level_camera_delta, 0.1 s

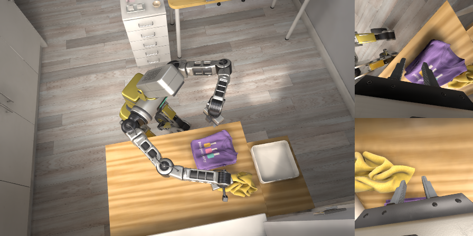R 174 1386 200, 0 100 0, -95 0 -32, 41. L 145 1293 541, -1 100 0, 65 0 -76, 43. Base. Camera 1459, -4 91 40, 100 4 0

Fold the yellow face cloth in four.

R509533496500497500500 L500500500 B500500500
